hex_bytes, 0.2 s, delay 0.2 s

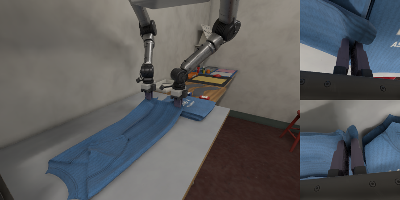R -5 343 924, 6 99 8, 58 -10 81, 8. L 165 344 803, 6 99 8, 59 -10 80, 8. Base. Camera 1232, 0 37 93, 100 0 0

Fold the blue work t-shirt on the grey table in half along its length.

7F78DC74A79D806804ED77FE8DC74B79B811804ED0800800800
